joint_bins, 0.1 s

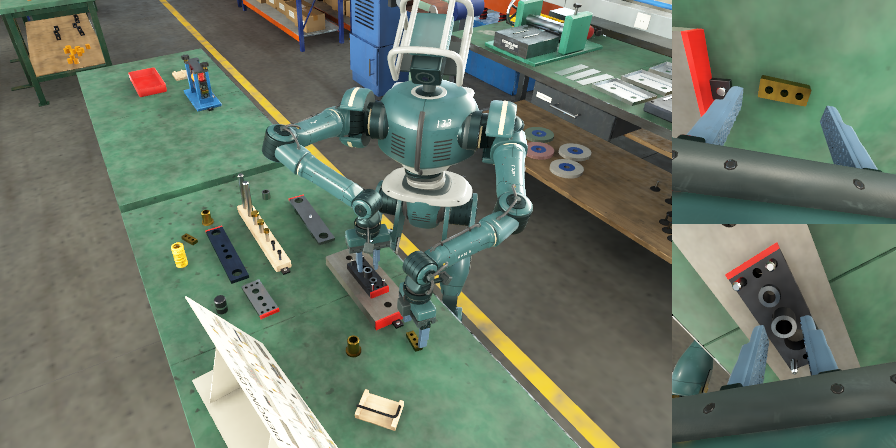R joints 100 26 -110 103 -84 73 44, 430 -76 88, 0 0 -100, 50 -87 0, 33. L joints 78 12 -83 54 78 -87 -12, 589 88 49, 0 0 -100, 81 59 0, 78. Torso joints 382. Base. Camera 1486 212 1067, -75 -27 -61, -31 95 -4

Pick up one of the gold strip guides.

128 128 128 128 128 128 128 27 128 128 128 128 128 128 128 181 128 128 128 128
